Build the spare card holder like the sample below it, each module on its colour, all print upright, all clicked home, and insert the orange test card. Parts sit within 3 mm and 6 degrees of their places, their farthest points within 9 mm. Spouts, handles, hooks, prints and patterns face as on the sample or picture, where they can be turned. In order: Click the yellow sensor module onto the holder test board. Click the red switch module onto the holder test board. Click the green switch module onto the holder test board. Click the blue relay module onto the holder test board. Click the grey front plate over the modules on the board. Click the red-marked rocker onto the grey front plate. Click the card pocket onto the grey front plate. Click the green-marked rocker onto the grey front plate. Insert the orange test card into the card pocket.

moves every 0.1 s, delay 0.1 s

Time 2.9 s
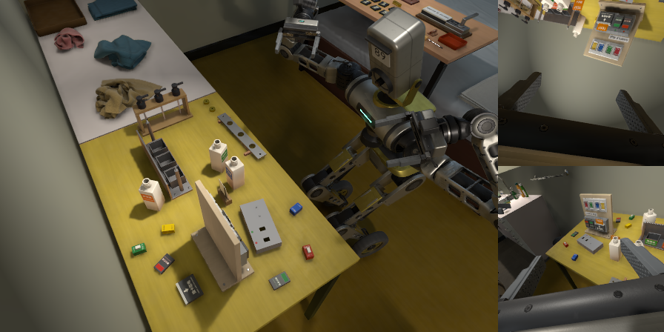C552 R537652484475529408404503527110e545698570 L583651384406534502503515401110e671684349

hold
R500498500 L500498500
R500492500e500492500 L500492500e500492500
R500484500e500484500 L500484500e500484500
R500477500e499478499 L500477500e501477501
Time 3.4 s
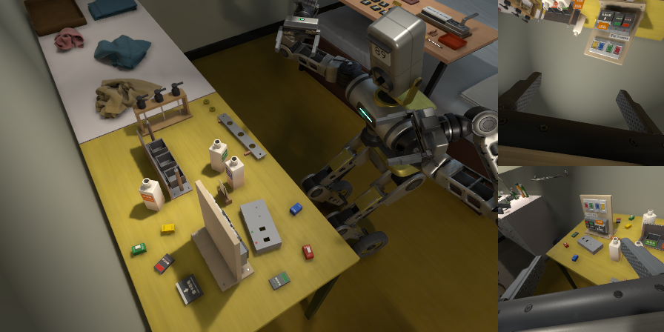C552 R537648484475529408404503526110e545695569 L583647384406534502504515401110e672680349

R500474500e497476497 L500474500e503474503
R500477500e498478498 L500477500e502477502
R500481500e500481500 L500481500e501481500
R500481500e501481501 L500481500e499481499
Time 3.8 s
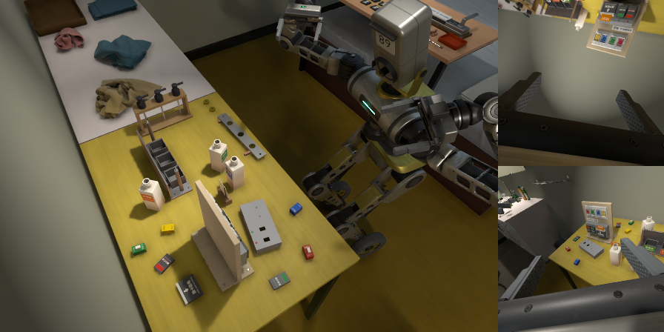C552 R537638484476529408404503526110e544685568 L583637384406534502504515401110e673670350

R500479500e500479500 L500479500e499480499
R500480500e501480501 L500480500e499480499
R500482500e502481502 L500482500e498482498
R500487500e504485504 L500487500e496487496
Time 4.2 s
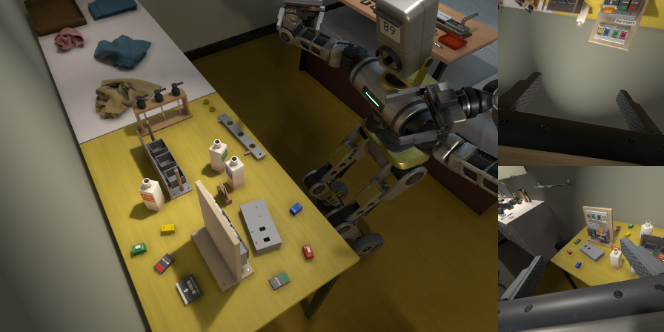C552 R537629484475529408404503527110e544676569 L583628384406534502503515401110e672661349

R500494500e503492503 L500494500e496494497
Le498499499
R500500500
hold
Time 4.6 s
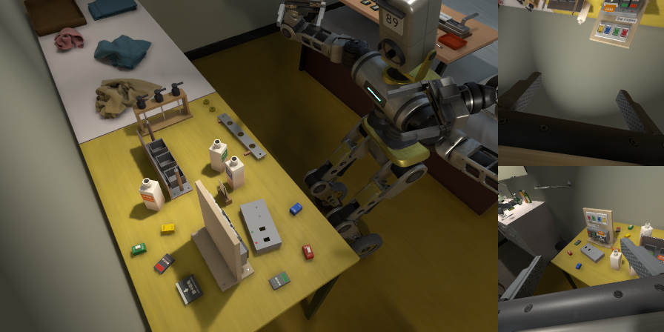C552 R537628484475529408404503527110e545674570 L583627384406534502503515401110e671660348

hold
hold
B506500493
B518500480
B533499464
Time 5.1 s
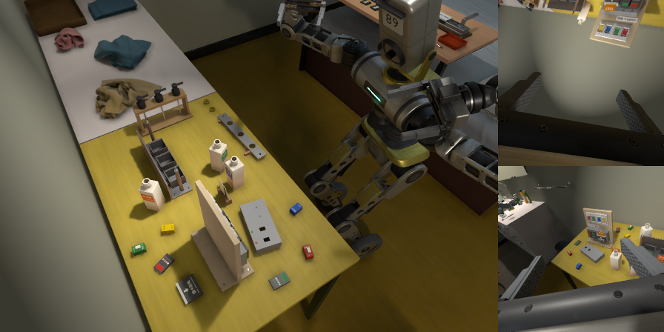C552 R537627484475529408404503527110e545674570 L582627384406533502503515401110e669660348

R497501500 L496501500 B545498451
B553497441
B559496434
L499500500 B561496432
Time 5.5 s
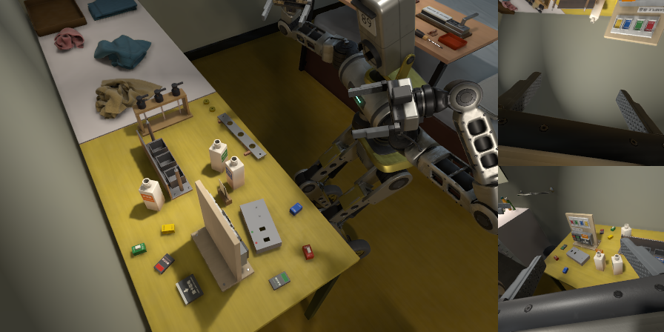C552 R522627492462529412408503540110e543674576 L553627387407533515489515402110e635660339

B559497434
B554497439
B546497448
B536498460
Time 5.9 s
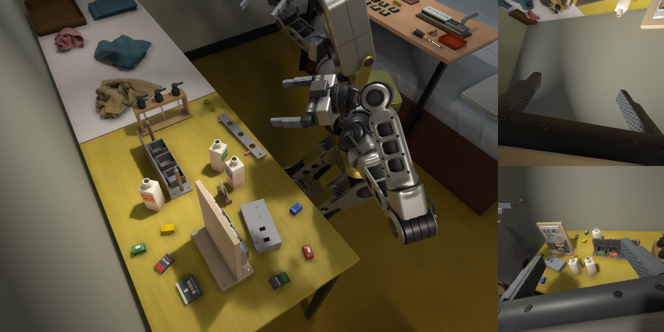C552 R502627508444529423419503559110e540674586 L509627399413534535468515406110e574660334

L502499500 B522499474
B509500490
R502499499 L504499499 B500500503
B498500513
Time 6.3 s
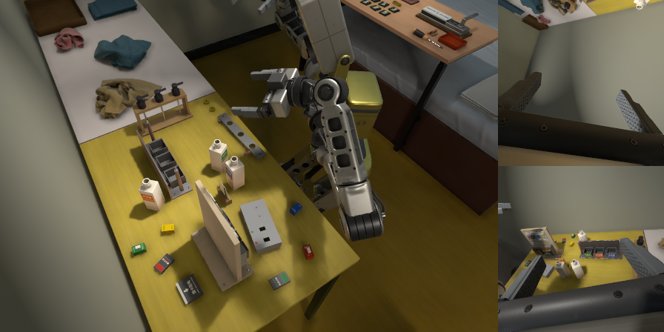C552 R497627514439529426423503564110e540674588 L496627404415534541462515409110e563660335

B499500521
L499500500 B501500529
R500500499 B501500536
R500500499 L500500499 B501500543
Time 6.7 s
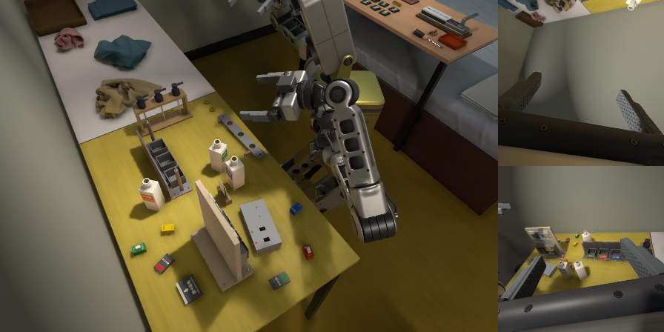C552 R494627508445529422419503559110e529674584 L502627399412534534469515406110e574660334

B500500551
B500500558
B500500563
B500500568
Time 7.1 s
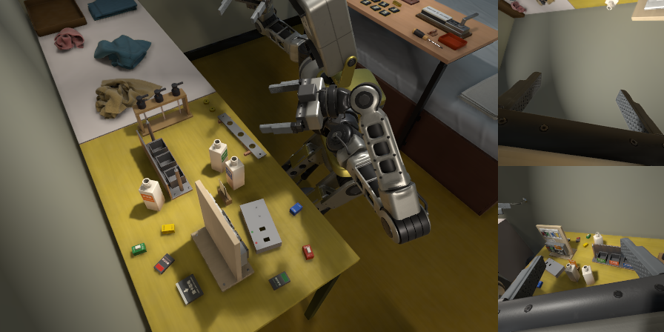C552 R487627494458529414411503545110e509674575 L513627387408534520484515402110e596660335

B500500573
R500500499 L501500500 B500500577
B500500579
B500500581
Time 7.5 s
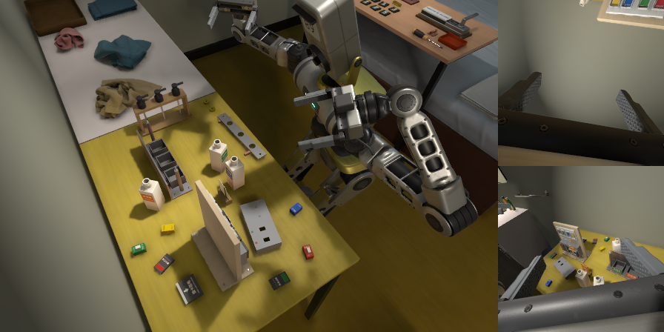C552 R483628473478529407403503524110e485674556 L532627375406533499506515401110e624660343

B500500582
B500500582
B500500582
B500500580
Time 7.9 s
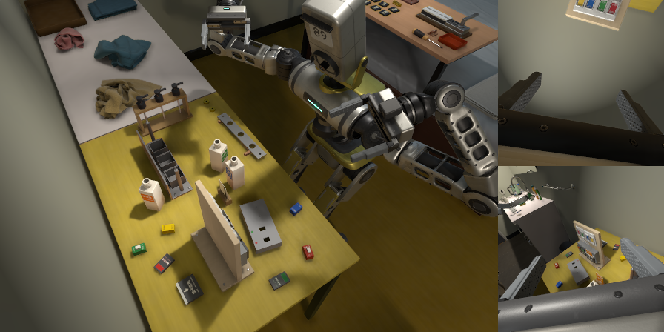C552 R483627449502529404400503499110e465674530 L555627366409533476531515406110e652660359

B500500577
B500500574
B500500571
B500500566
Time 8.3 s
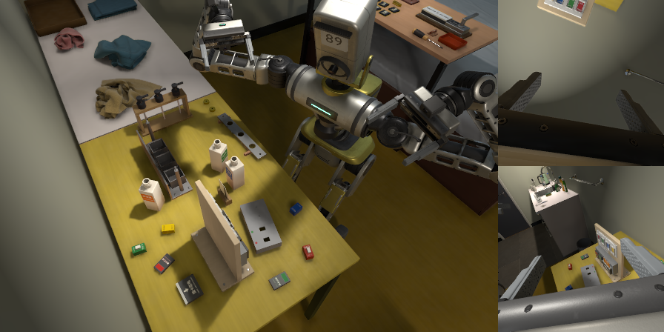C552 R489627428524529407403503476110e452674503 L577627364417533455552515416110e674660379

B500500559
B500500553
B500500547
B500500540
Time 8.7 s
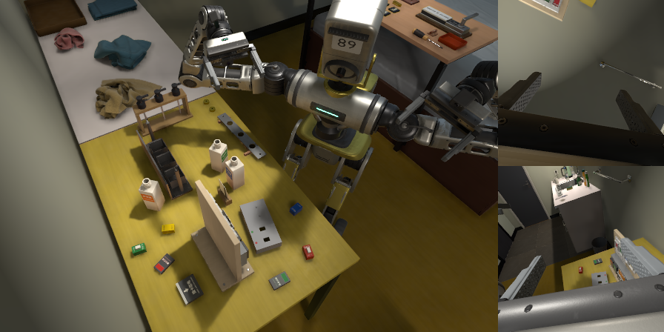C552 R496627413540529413409503459110e447674482 L595627366426533441566515426110e686660396

R499499501 B500500531
L499500500 B500500523
B500500515
L499500499 B500500507
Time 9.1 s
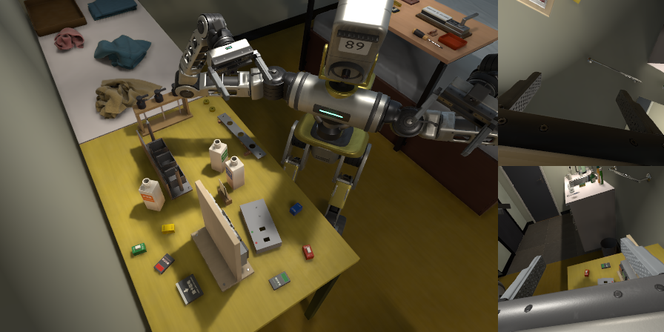C552 R501627406547529417413503451110e446674472 L603627368432533435572515432110e691660405

hold
hold
hold
hold
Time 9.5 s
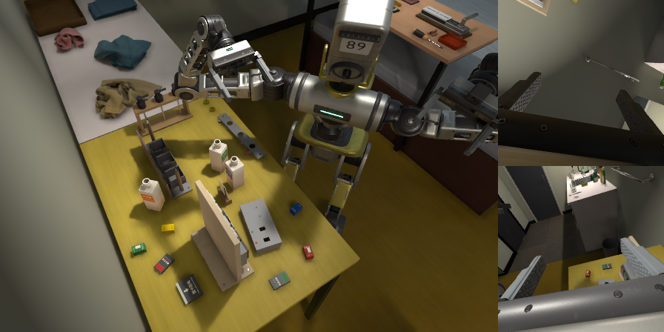C552 R501627406548529417413503451110e446674472 L603627368432534435572515432110e691660405

R498502498504501499460 L503508495504501502460
R496505495509503499460 L505517491508503503460
R496507493513504499460 L505526486511504504460
R494508493515505498482 L502532485514504503475
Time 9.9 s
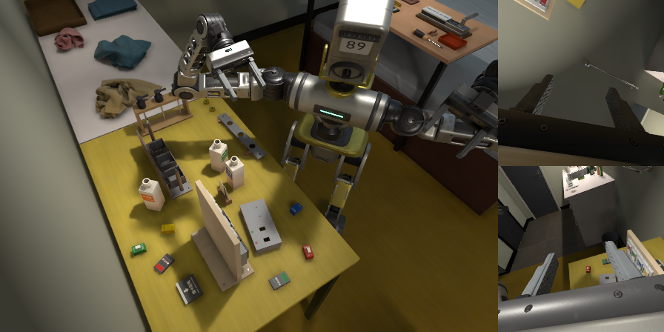C552 R500629404545538420411509454059e446671469 L605633364428537441569524432068e689670396

R492509492516507497500 L497539484516503502500
R491510491517508497500 L493544483517501500500
R491511491517508497500 L489547484517500499500
R490513491516508497500 L486547485516500497500
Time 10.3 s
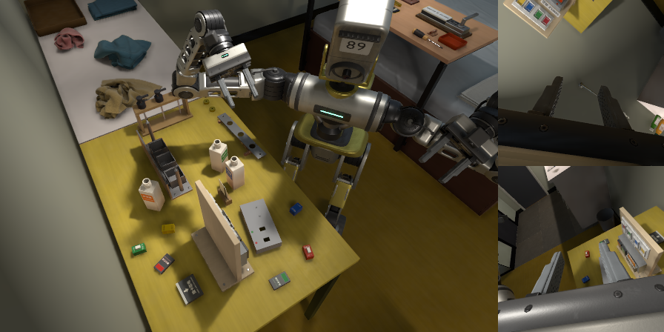C552 R496633401539556427408524469052e447666464 L602652357426549454567542438052e683685386

R488514490516509497500 L482546487516499496500
R487515489516510498500 L479544488516499496500
R487515490515509498500 L479541490514498496500
R487515490513509498500e501493499 L480538491513497495500e499491495
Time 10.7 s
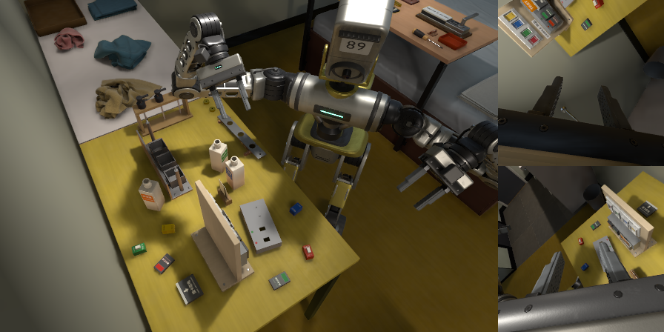C552 R491640396533571437406533488052e449663459 L594671352430563466570551450052e683685387

R485517489513510498500e501493502 L478536491513497494500e484505479
R483518488514511497500e501495499 L474537491514497494500e473513470
R482521487514512497500e501496499 L472539492515496493500
R480523487514512497500e501495500 L472539494515495492500
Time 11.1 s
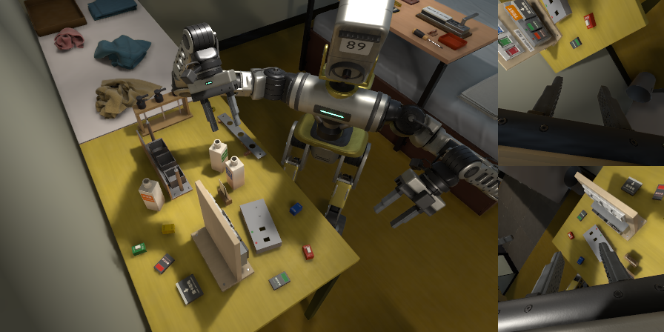C552 R484648391526581448408537511052e449660459 L583688348438575478577553465052e673689376

R478524487513513498500e501495501 L472537495514495491500
R478526486513513498500e501497498 L472535495514495491500
R477528487513513498500 L473532496514494491500
R476530487512514498500 L474530497514493490500
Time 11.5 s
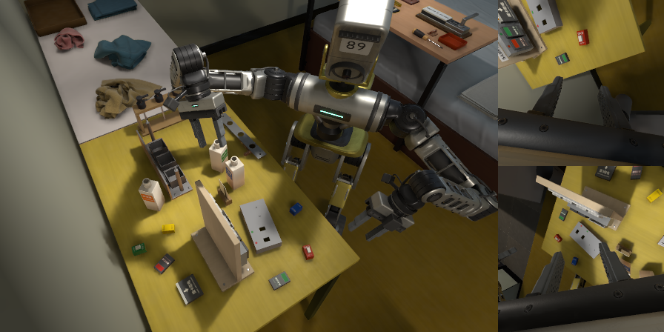C552 R474659385521590461413535535052e450659458 L571703346451587491586547482052e656696365

R474531487512514498500 L476529498514493490500
R474532487512514498500e502499493 L477527499514494490500
R474533488511514498500e501501496 L479524500513494489500
R473534489510515499500e501504492 L480522501513493489500e470495490
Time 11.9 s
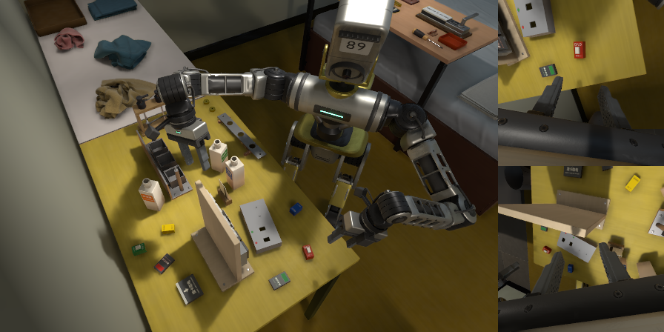C552 R463673380517595474425530559052e450660455 L560715346466594506594534500052e640698360

R472536489510515499500 L482520501513493489500e476489491
R473537490510515499500 L484519501513493489500e474489492
R473538491509515499500 L485517502512493489500e475490494
R472539492509515499500 L486517503511493489500e474490495
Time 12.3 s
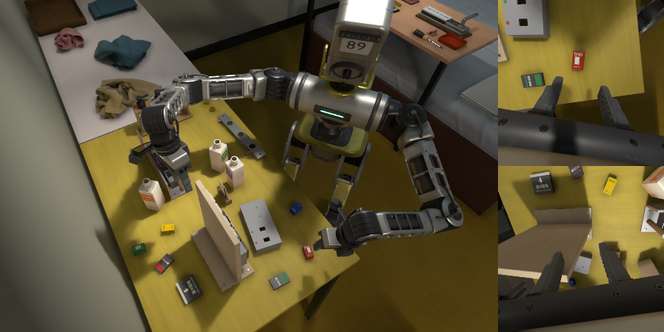C552 R452687376514598484439522576052e451663451 L554723346479596520597518514052e631695357

R473540493509515499500 L487518503510494490500e476490496
R474540495508515499500 L489519504508495491500e478495498
R475540496508515499500 L492519505505497494500
R476540497508515499500 L495519506
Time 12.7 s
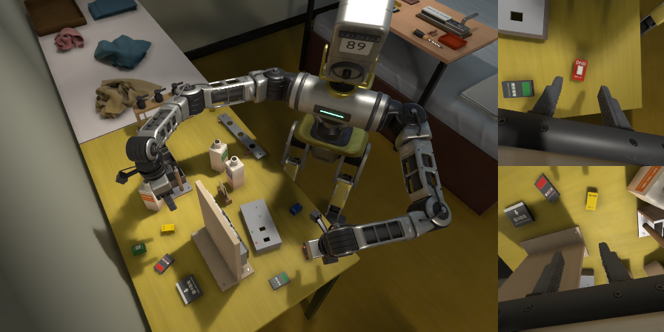C552 R439707373514599495461510591052e453668443 L548732348492594533597500524052e619692356

R478541498507515499500 L498514504501499500500
R480541499506515498500 L500506502
R485539501505513498500 L500501501500500500500
R490535501504510499500
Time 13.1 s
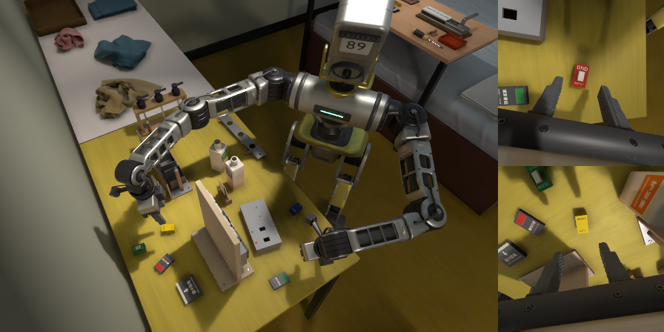C552 R431725373517599501482502598052e458674434 L548736349492594533597500524052e619694356

R495529501502506500500
R499523501
R501515501
hold
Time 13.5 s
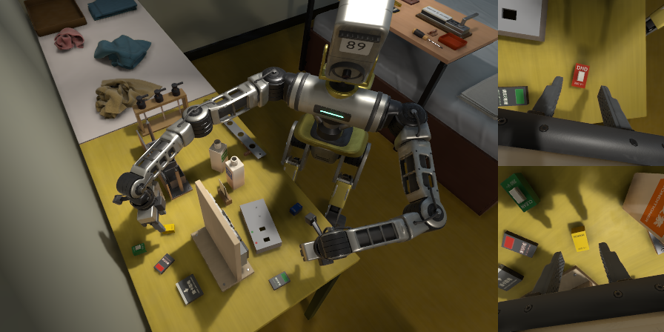C552 R429735373517598502487500599052e459679433 L548736349492594533597500524052e619694356

hold
hold
hold
R501507500
R502514500
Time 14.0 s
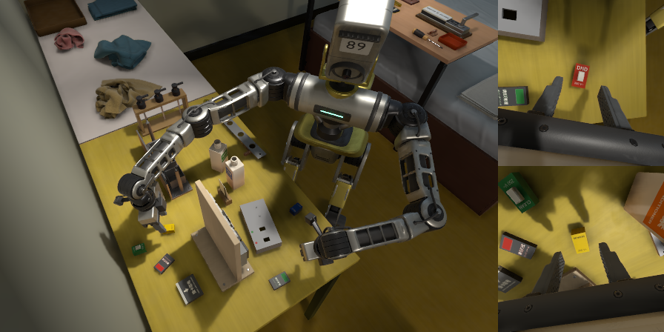C552 R430735373517598502487500599052e459680433 L548736349492594533597500524052e619694356

R503519500
R504519500
R503517500
R502513500500500500481
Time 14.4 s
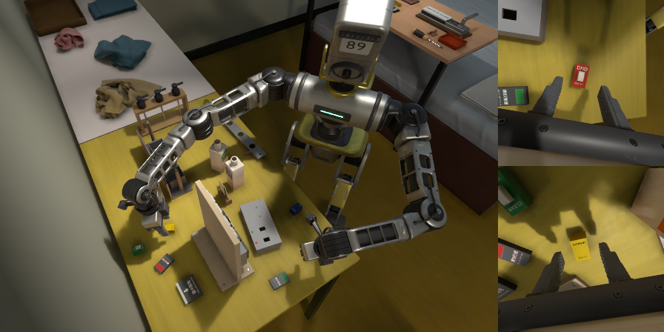C552 R431743373517598502487500599052e459683434 L548736349492594533597500524052e619694356

R501508500
R501504500
hold
hold
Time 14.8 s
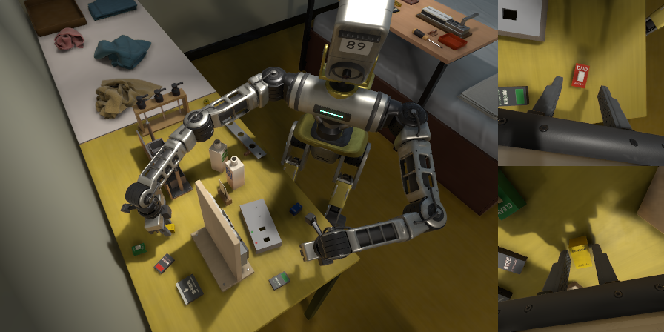C552 R432747373517598502487500599033e459685434 L548736349492594533597500524052e619694356

hold
R500500500500500500467
hold
hold
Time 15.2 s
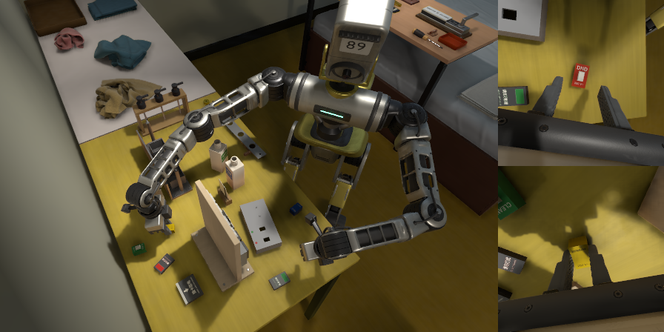C552 R432747373517598502487500599023e459685434 L548736349492594533597500524052e619694356

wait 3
R500488500
R500475499500500501500
R503463496500500504500
R506458494500500506500
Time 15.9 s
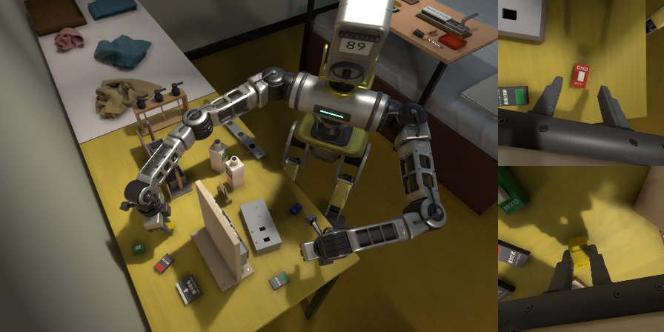C552 R432740373516599502487500599023e457680435 L548736349492594533597500524052e619694356

R509455491499500509500
R510453490498500512500
R513452490498500513500
R515452491498499513500
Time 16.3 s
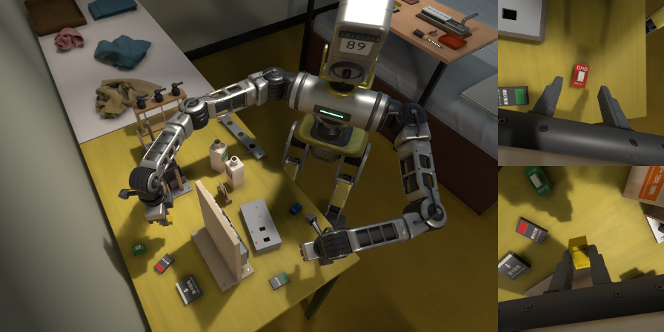C552 R436719369500600500487500599023e456671438 L548736349492594533597500524052e619694356

R516453491498498513500
R517454491497498513500
R519455492497497513500
R521455493497497513500
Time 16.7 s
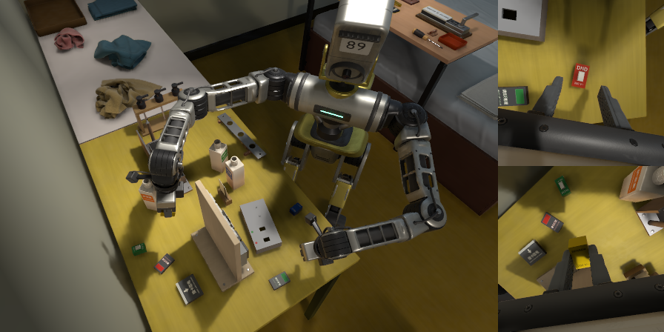C552 R442701366483598497485501599023e457664438 L548736349492594533597500524052e619694356

R523457494497496514500
R525459496497496515500e510473497
R527463498497495515500e511467502
R529467500496494515500e511467504
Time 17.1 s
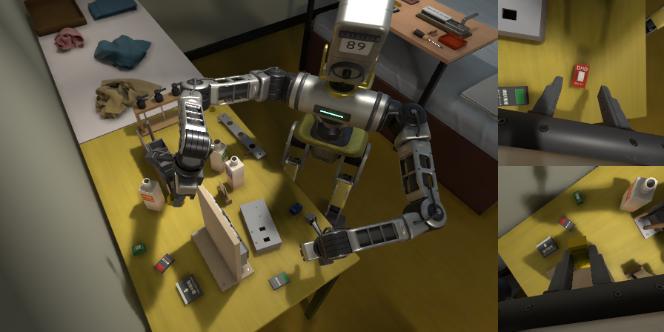C552 R453680363460591490478501598023e461650436 L548736349492594533597500524052e619694356

R529475502495494516500e510470506
R529482504495494516500e511472507
R528490507495494516500e510476507
R527498508495494515500e508483505
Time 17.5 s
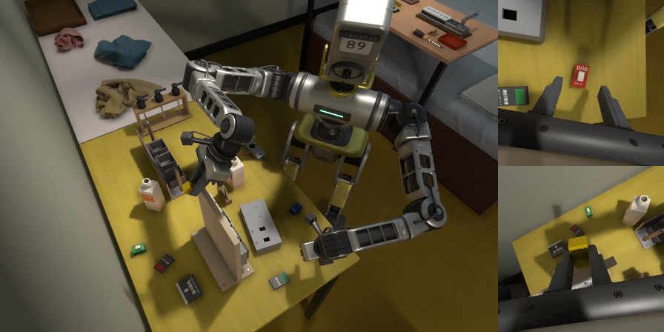C552 R466670364440577479469502595023e466638439 L548736349492594533597500524052e619694356

R525506509495494515500e509485503
R523512510495494516500e509487501
R521517511494494516500e508493497
R520521511493494515500e511493493
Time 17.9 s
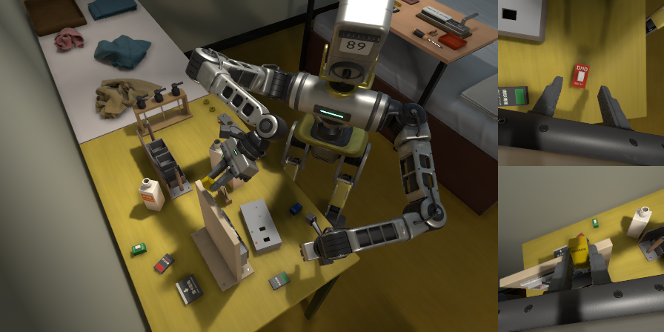C552 R475673368428562469461501592023e469633440 L548736349492594533597500524052e619694356

R516525511493494515500e515492489
R513527510493494515500e515498483
R509528509493495515500e514506477
R505528507493496514500
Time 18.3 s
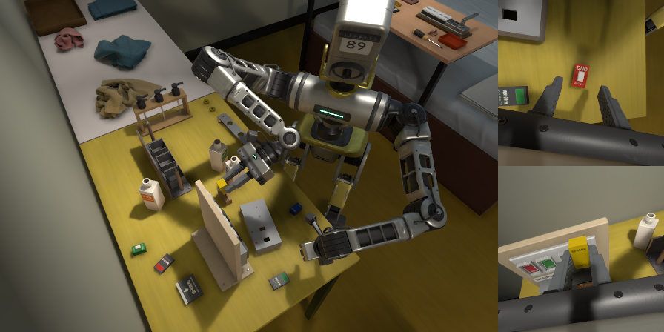C552 R483685373419536455451500587023e476632432 L548735349492594533597500524052e619694356

R500526503493497512500
R495523500494498509500
R490515496497499505500
R487506494
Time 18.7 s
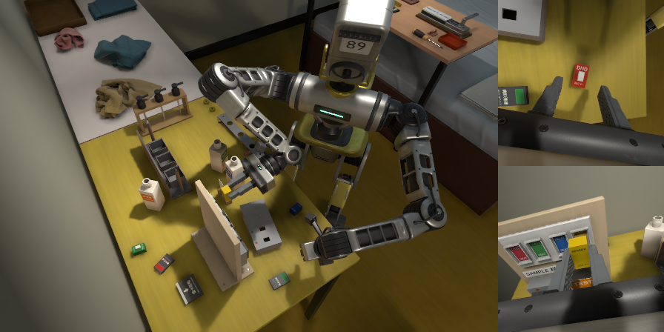C552 R483695374416518448448500585023e479638424 L548736349492594533597500524052e619694356

R491501495500500500500
hold
hold
hold
